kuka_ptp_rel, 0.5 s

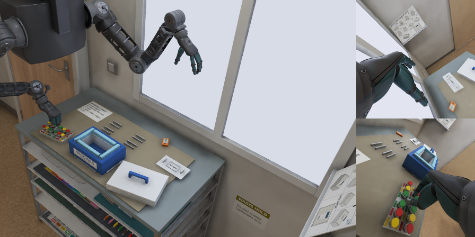R joints -33 35 -75 113 -63 -68 88, 18 -47 90, -1 1 -100, 99 15 0, 2, tips 15 34 123, 16 58 124, 6 44 73, -10 40 65. L joints 37 18 7 114 19 -115 1, 546 343 526, 0 0 -100, -100 0 0, 96, tips 15 12 123, 21 -106 124, 4 -106 125, -13 -107 122. Torso joints 680. Base. Camera 1332 -798 1270, -45 66 -60, 77 63 11

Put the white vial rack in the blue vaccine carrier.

R: PTP_REL {A1 0.20, A2 -0.35, A3 0.07, A4 -1.05, A5 -0.03, A6 0.32, A7 0.57}
R: GRIP(7.4)
R: SET_thumb({thumb_x -0.8, thumb_y -3.7, thumb_z 1.1})
R: SET_index({index_x -0.5, index_y 4.1, index_z 1.4})
